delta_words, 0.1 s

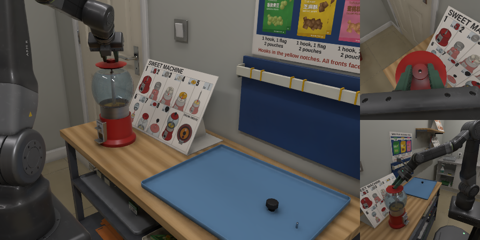R -250 237 1191, -4 71 71, 100 1 5, 31. Base. Camera 560, 0 37 93, 100 0 0

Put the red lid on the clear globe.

R down 5 close 30 B500500500
